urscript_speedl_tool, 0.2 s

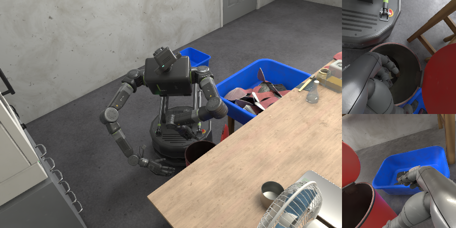R -195 1361 1111, 72 53 46, 54 0 -84, 93, tips 15 -7 125, 21 100 126, 4 101 125, -13 102 122, -27 100 105. L 3 1277 1240, 71 58 -40, 6 -62 -78, 45, tips 14 -6 121, 15 -88 123, 6 -43 74, -10 -40 66, -21 -39 60. Camera 1793, -8 64 76, 99 13 0

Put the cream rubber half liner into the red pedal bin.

speedl(in_tool([0.000, 0.000, 0.000, 0.00, 0.00, 0.00]), a=5) # right
rq_move(8) # right
set_thumb([0.000, 0.000, 0.000]) # right
set_index([0.000, 0.000, 0.000]) # right
set_middle([0.000, 0.000, 0.000]) # right
set_ring([0.000, 0.000, 0.000]) # right
set_little([0.000, 0.000, 0.000]) # right
speedl(in_tool([0.010, 0.021, -0.018, 0.00, 0.00, 0.00]), a=5) # left
rq_move(135) # left
set_thumb([0.000, 0.000, 0.000]) # left
set_index([0.000, 0.000, 0.000]) # left
set_middle([0.000, 0.000, 0.000]) # left
set_ring([0.000, 0.000, 0.000]) # left
set_little([0.000, 0.000, 0.000]) # left
